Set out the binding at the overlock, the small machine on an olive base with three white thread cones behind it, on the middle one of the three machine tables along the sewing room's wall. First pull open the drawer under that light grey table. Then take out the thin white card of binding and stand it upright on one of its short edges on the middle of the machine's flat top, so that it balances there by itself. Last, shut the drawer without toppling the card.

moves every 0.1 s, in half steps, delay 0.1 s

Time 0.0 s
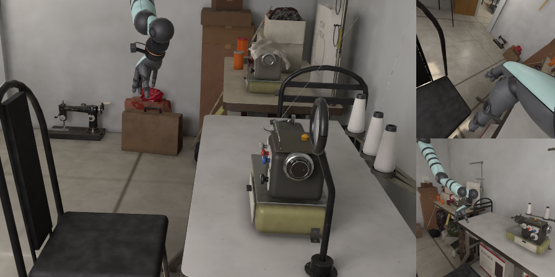C521 R450607636494599486460510591096t515488623i526605624m505606625r484606622l460602603e442527689

hold
B496501500
B486503500
B473506500
B461509500
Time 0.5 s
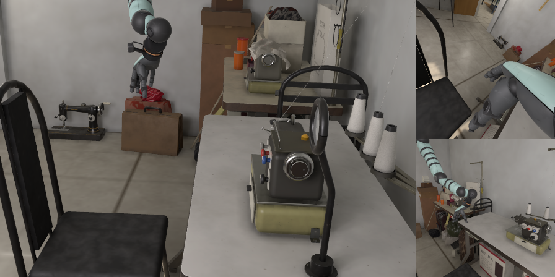C521 R446607637494599486460510591096t515488623i526605624m505606625r484606622l460602603e439527690

B451511500
B444513499
B441513499
B441513500
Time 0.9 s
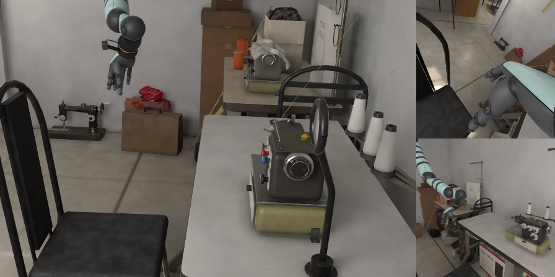C521 R424607643494599486460510591096t515488623i526605624m505606625r484606622l460602603e419527695

B444513500
B450512500
B459509500
B470507500
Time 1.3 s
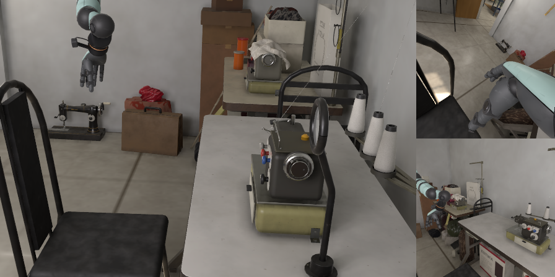C521 R400607649494599486460510591096t515488623i526605624m505606625r484606622l460602603e394527702

B483504499
hold
hold
hold
